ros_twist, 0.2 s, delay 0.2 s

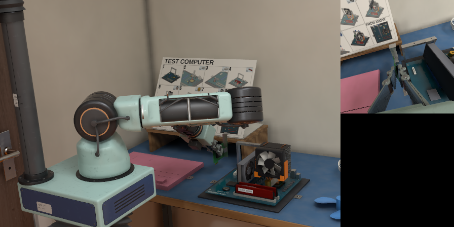R 609 6 87, 76 1 -65, 0 -100 0, 7. Base. Camera -940 -894 726, 79 55 -27, 55 -83 -8

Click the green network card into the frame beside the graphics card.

twist: {linear: {x: 0.032, y: -0.090, z: -0.028}, angular: {x: 0.00, y: 0.00, z: 0.00}}
gripper: {position: 0.000}
cmd_vel: {linear: {x: 0.000, y: 0.000}, angular: {z: 0.00}}
